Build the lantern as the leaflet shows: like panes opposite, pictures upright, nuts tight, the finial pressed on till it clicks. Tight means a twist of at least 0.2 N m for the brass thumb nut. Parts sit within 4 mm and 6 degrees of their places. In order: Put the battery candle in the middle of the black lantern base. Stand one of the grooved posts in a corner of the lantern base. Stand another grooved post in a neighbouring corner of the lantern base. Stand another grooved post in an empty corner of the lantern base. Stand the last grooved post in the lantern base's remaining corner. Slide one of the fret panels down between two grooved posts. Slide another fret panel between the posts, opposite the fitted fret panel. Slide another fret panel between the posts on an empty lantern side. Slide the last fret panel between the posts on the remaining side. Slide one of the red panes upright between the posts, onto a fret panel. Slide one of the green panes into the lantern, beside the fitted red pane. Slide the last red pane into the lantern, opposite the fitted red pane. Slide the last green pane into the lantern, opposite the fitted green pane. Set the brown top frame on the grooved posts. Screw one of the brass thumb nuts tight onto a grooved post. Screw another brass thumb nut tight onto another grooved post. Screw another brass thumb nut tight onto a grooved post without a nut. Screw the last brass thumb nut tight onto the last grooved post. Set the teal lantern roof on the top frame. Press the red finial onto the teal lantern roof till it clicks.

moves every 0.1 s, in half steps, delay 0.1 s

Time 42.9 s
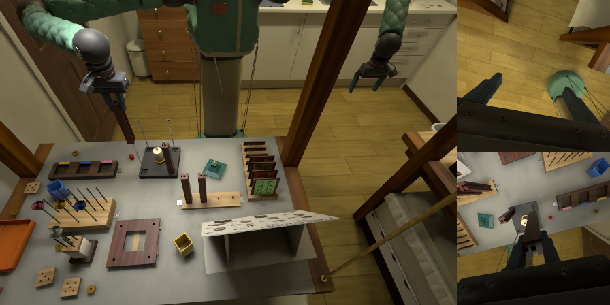C551 R415634409500600500400500497026e325596497 L665663487500600500401500487110e693550597

R498506504
R498504504
hold
hold
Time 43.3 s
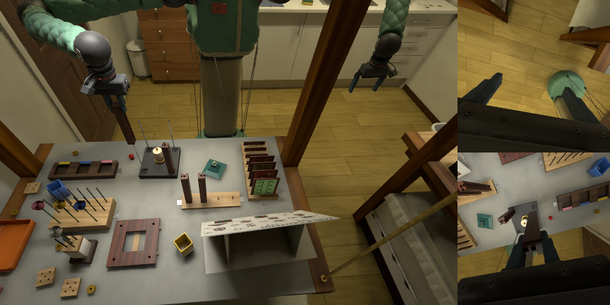C551 R415635410500600500400500497026e325596498 L665663487500600500401500487110e693550597

R498522501
R498552501
R497580502
R497592502
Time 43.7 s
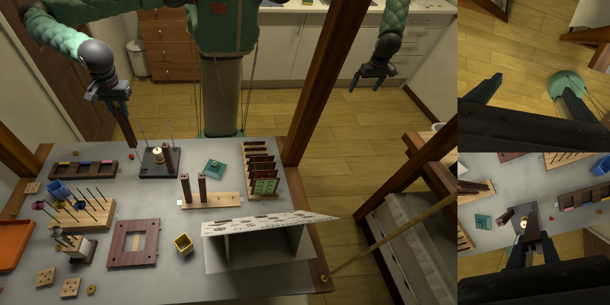C551 R415645409500600500400500497026e325599498 L665663487500600500401500487110e693550597

R498600504
R500602503e506526495
R498602501e510522490
R498600501e511528488
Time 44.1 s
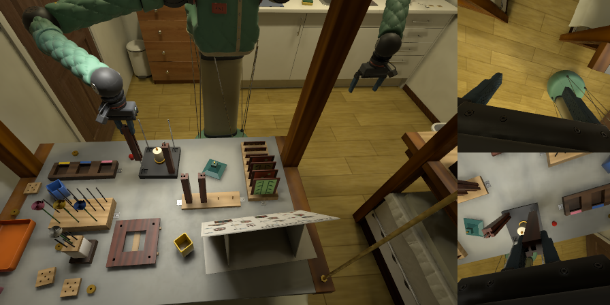C551 R415667409500600500400500497026e325604499 L665662487500600500401500487110e693550596

R498592504
R498578504
R498558501
R498542501
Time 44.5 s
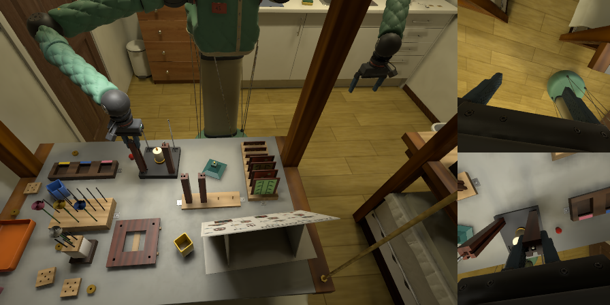C551 R415684409500600500400500497026e326609498 L665663487500600500401500487110e693550596

R498518501
R500504503
R500498503
hold
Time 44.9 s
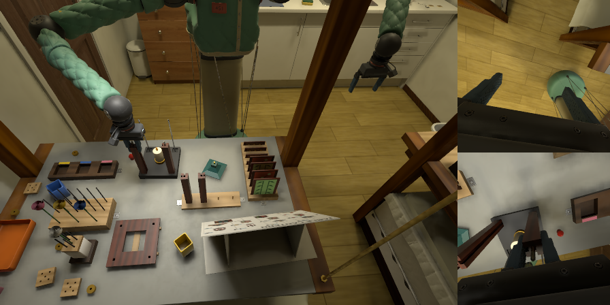C551 R415687409500600500400500497026e327610498 L665663487500600500401500487110e693550596

hold
hold
R498498501500500500520
hold
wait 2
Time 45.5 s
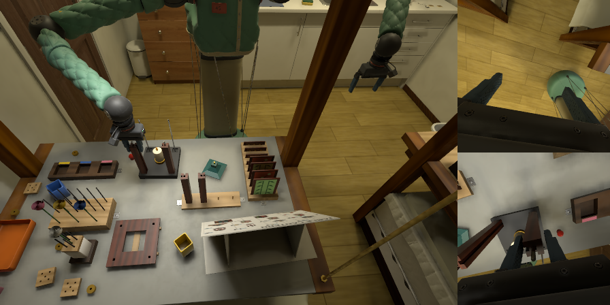C551 R415687409500600500400500497046e327610498 L665663487500600500401500487110e693550596

R498498504
hold
hold
R498498501
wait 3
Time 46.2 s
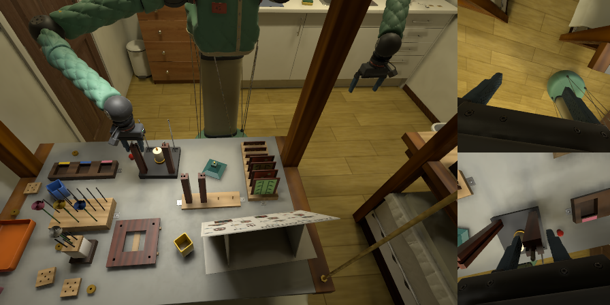C551 R415687409500600500400500497046e327610498 L665663487500600500401500487110e693550596

R498498501
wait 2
R498474501
R500446500
R506416498500496500500
R516402495500488500500
